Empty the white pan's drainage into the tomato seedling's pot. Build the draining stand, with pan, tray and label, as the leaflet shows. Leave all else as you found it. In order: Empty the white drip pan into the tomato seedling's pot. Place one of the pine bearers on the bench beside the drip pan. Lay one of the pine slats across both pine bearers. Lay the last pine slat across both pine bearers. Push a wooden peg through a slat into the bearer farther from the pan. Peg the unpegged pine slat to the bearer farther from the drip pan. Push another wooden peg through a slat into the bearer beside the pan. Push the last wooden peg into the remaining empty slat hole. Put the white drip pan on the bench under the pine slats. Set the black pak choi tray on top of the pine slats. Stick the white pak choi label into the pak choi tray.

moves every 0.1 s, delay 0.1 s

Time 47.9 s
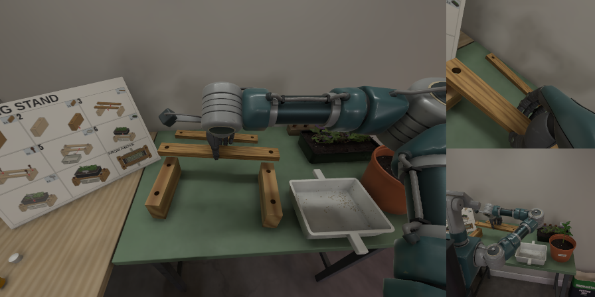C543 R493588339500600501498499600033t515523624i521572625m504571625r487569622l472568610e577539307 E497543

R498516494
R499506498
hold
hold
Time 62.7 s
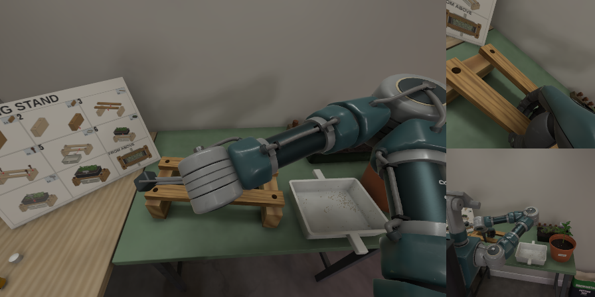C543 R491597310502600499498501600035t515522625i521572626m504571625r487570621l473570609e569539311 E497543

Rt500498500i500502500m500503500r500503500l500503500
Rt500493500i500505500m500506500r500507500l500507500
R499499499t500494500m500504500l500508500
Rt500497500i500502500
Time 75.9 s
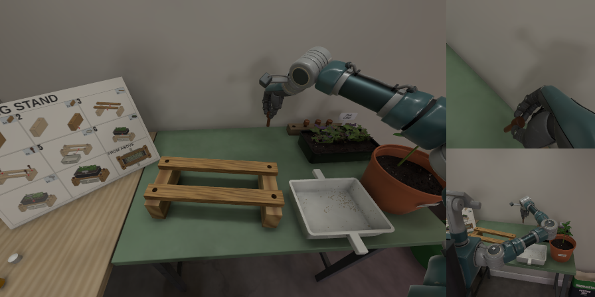C543 R536583383499600506472494596013t515535624i522562625m504563625r487558621l472560609e597546294 E497543

R450493472500485500500t501513496i500491497m501493498
R450493472499485500500r500499500
R450492473499485501500e486495511
R450492473500485501500e485494511
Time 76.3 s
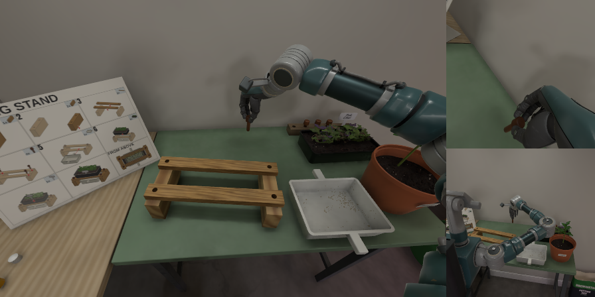C543 R516580371498600505453494588013t515534624i522561625m504563625r487557621l472559609e593545297 E497543

R450492472500485500500e483494512
R450493472500485500500e481495513
R450492472500485500500
R450492473500485501500
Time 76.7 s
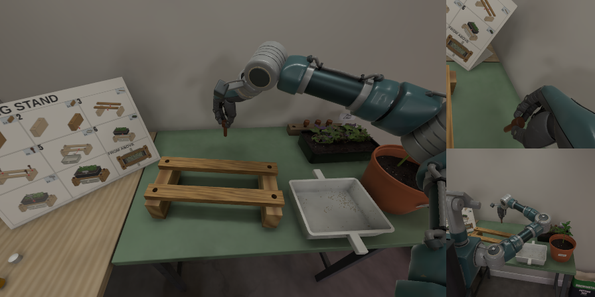C543 R496577360497600505435495576013t515534624i522561625m504563625r487557621l472559609e586542302 E497543

R450492472500486501500
R450493472500486500500
R450493472500485500500e468494514
R451494473500485500500e469494512
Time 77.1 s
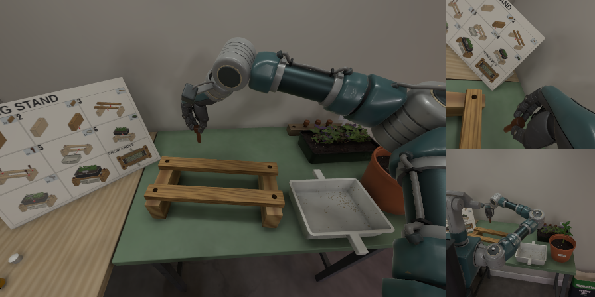C543 R476574349496600504421494561013t515534624i522561625m504563625r487557621l472559609e575540308 E497543

R454499474500486500500e470498511
R460507477500488500500e473504510
R474515485500492501500
R488519493
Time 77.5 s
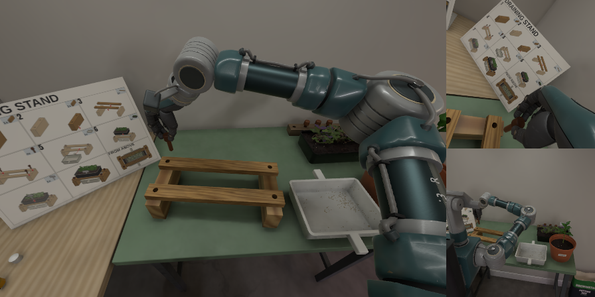C543 R458574339496600503410495544013t515534624i522561625m504563625r487557621l472559609e562539313 E497543

R497514497500499500500
hold
hold
hold
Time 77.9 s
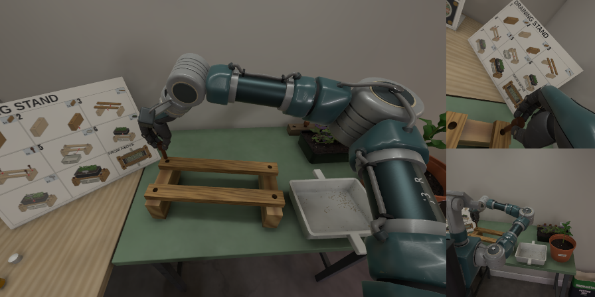C543 R455579337495600503409494541013t515534624i522561625m504563625r487557621l472559609e561542314 E497543

hold
hold
R499501500
hold
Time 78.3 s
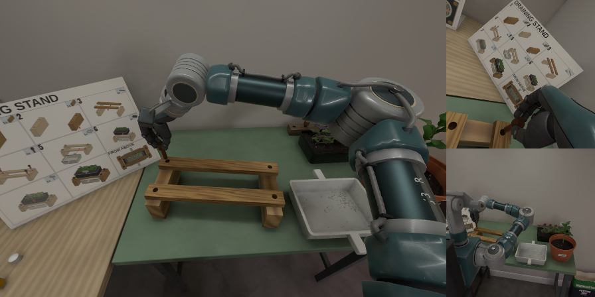C543 R455579337495600503409494541013t515534624i522561625m504563625r487557621l472559609e561542314 E497543

hold
hold
R500500498
R501501497500500501500
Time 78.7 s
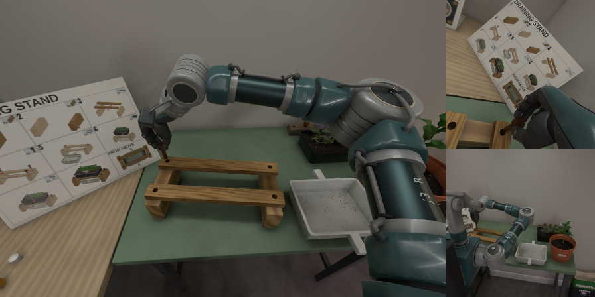C543 R455580337495600503409494541013t515534624i522561625m504563625r487557621l472559609e561542314 E497543

R502502496501500502500m501492497
R502503496502500502500
R502504496
R501505497501500501500
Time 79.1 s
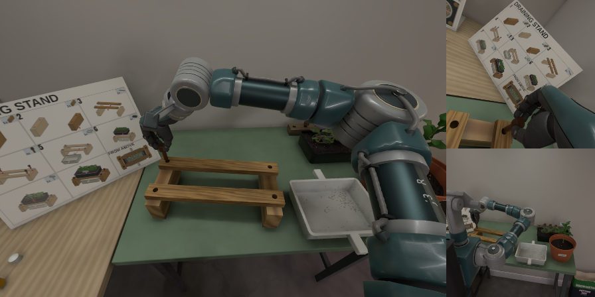C543 R456580336493600504409492541013t515534624i522561625m504563625r487557621l472559609e563543314 E497543

R500506498
R499506499
R499506499
R499507499t502516494i498491497m500492496
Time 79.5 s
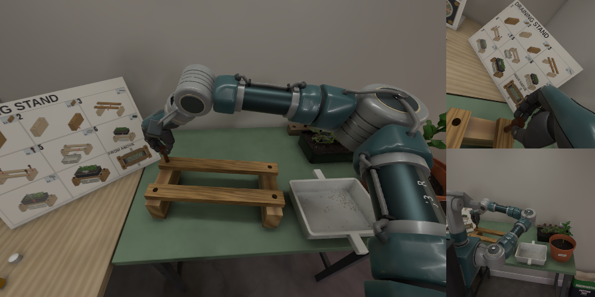C543 R457582336492600505409490541013t515534624i522560625m504563625r487557621l472559609e564544313 E497543

R499509499t502519493i498490497m500491496
R499511500t503521492i499489496
R499513499
R499515499t503519493i499488496m501490496
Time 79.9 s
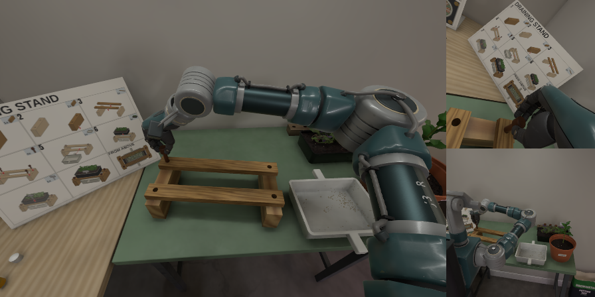C543 R456583337491599506409490541012t514535623i521561625m503563625r487557621l472559609e564545314 E497543

R499510499t501515495i499492498
R500511498t501517494i499491497
R500511498t501519494m501489496
Rt500519493
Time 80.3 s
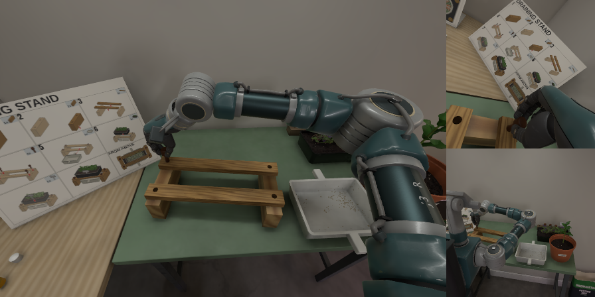C543 R456586337491599505409490541011t516535623i521559625m503563624r487557621l472559609e564546314 E497543

hold
hold
R499504499t500514495i499493498m501491497
R499502499t500505499i500498499m500497499
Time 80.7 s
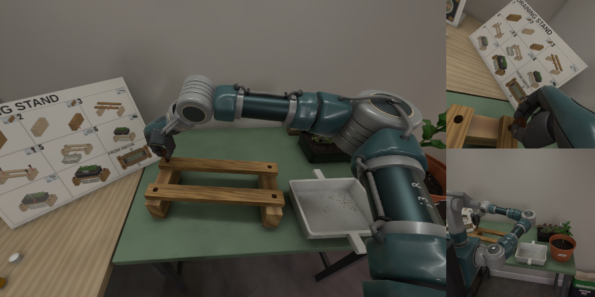C543 R456587336491599505409490541011t516535624i521559625m503563625r487557621l472559609e564547314 E497543

R499500499t500499500i500501500m500501500l500501500
Rt500499500i500501500m500501500r500502500l500502500
Rt500498500i500502500m500502500r500503500l500503500
R500499499t500498500i500502500m500502500r500504500l500503500
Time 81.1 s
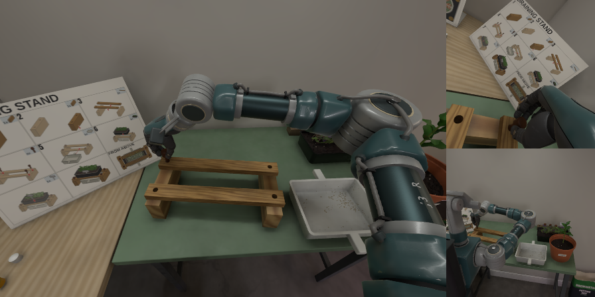C543 R456587336492600505409491541015t516533624i521560625m503565625r487557621l472560609e564547314 E497543

Rt500493500i500506500m500506500r500507500l500507500
R499498499t499490500i500510500m500508500r500510500l499512500
R499494499m501505500r500510500l500510500
R499488499m501501500l501506500e499491499
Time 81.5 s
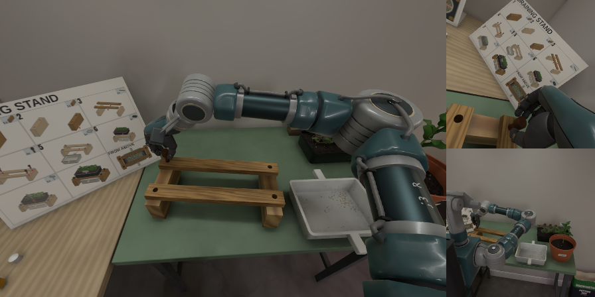C543 R457586336492600505409491541027t516527624i521567625m503571625r487565621l472568609e564547314 E497543

R499483499
R499482499
R499488499
hold
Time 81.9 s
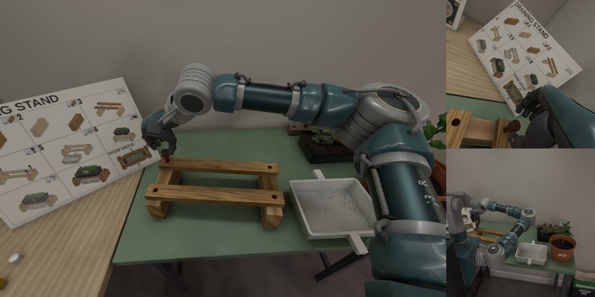C543 R457581336492600505409491541035t515522624i522572625m504572625r487572621l473574609e564543313 E497543

hold
R499491499
R498484499
R497486502
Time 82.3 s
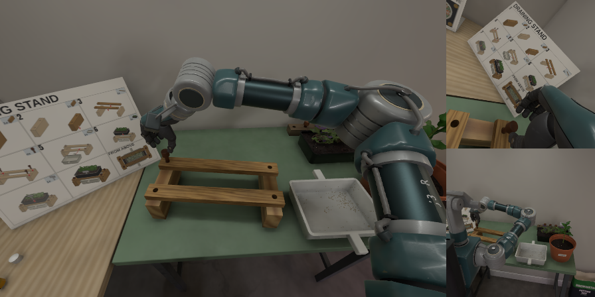C543 R457579336492600505409491541035t515522624i522572625m504572625r487572621l473574609e564542313 E497543

R496496505
R497509504
R498516501
R499514499
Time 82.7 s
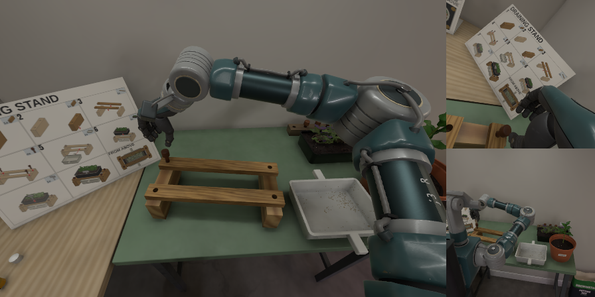C543 R456576338492600505409491541035t515522624i522572625m504572625r487572621l473574609e562542313 E497543

hold
hold
hold
R500505497
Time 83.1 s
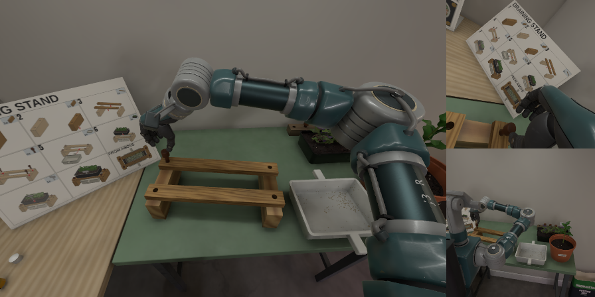C543 R456580338492600505409491541035t515522624i522572625m504572625r487572621l473574609e562543314 E497543

R501510496
R501514496
R500513498e502504500
R500510499
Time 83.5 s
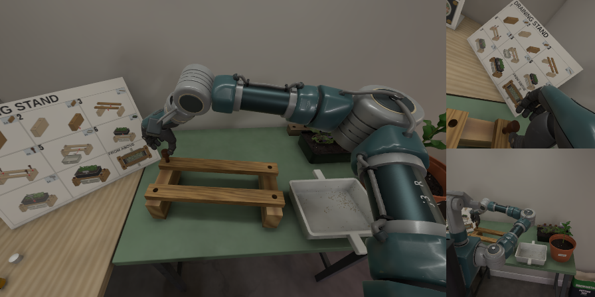C543 R456583337492600505409491541035t515522624i522572625m504572625r487572621l473574609e563545314 E497543

R499503499
hold
hold
Rt500502500i499499500m500498500r500498500l500498500
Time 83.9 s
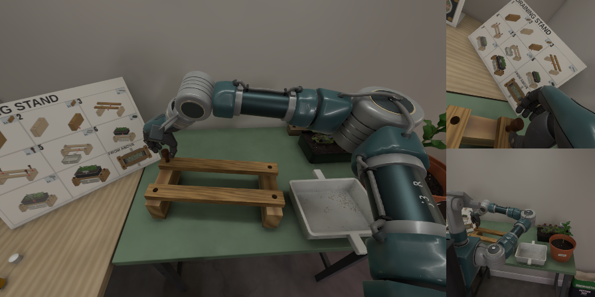C543 R456585337492600505409491541035t515522624i522572625m504572625r487572621l473574609e563545314 E497543

Rt500508500i499494500m500492500r500492500l500492500
Rt500511500i500490500m500489500r500488500l500489500
Rt500510500i500490500m500489500r500490500l500490500
Rt500503500i500496500m500495500r500495500
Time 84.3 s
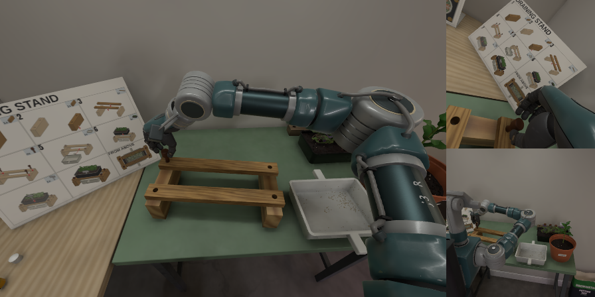C543 R456585337492600505409491541022t515529624i521566625m504565625r487564622l472567610e563545314 E497543

Rt500497500i500497500m500501500r500498500
Rt500504499i500499500m500498499r500497500l500497500
Rt501514496i500495498m500495498
Rt502522493i499491497m500493498
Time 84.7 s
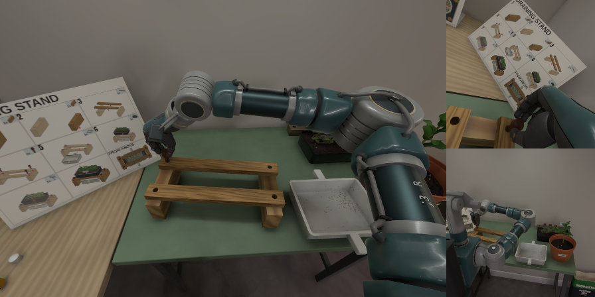C543 R456585337492600505409491541017t515530624i521561625m504562625r487559622l472561609e563545314 E497543

Rt502516495i500493498m500494498
Ri500492498m501493498l500499500
hold
Rm501492497
